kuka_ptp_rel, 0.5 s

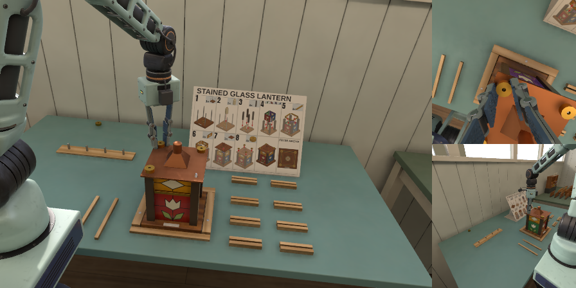R joints 85 15 58 115 -16 57 123, 361 -223 213, 0 0 -100, 60 -80 0, 24. Torso joints 358. Base. Camera -375 -400 657, 86 2 -51, 7 -99 8

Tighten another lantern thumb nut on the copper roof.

PTP_REL {A1 0.17, A2 0.01, A3 0.16, A4 0.04, A5 -0.03, A6 -0.05, A7 -0.74}
GRIP(39.4)
